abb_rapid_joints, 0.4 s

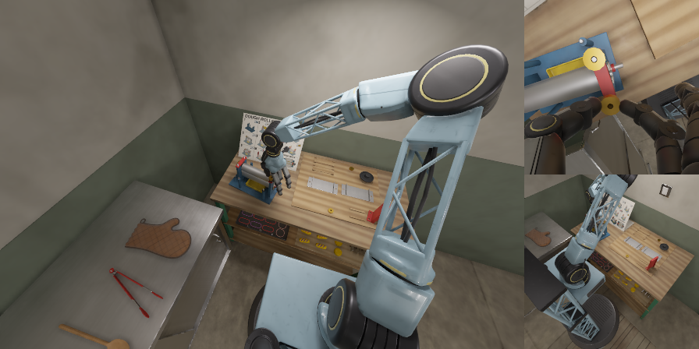R joints 10 44 58 115 -52 50 -159, 551 348 1063, 3 -1 -100, -55 -83 -1, 23, tips 0 -26 176, 30 94 176, 0 21 178, -30 95 177. Torso joints 631. Base. Head 17 52. Camera 13 249 1774, 59 17 -79, 29 -96 1
MoveAbsJ [9.5,44.1,58.1,114.8,-51.7,49.9,-158.8], vmax, fine, tool0;
g_MoveTo 23.5;
Set_thumb [0.0,-26.2,175.7];
Set_index [30.3,94.4,175.8];
Set_middle [0.0,20.6,177.6];
Set_ring [-30.3,94.6,176.6];
Set_torso [630.9];
Set_base [0.0,0.0,0.0];
Set_head [16.6,51.6];

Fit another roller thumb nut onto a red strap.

MoveAbsJ [9.5,45.0,58.0,114.4,-51.4,50.0,-159.3], vmax, fine, tool0;
g_MoveTo 8.6;
Set_thumb [0.0,-16.0,173.0];
Set_index [30.3,94.5,175.7];
Set_middle [0.0,6.7,172.4];
Set_ring [-30.3,94.3,176.7];
Set_base [0.0,0.1,0.0];
Set_head [16.5,51.6];
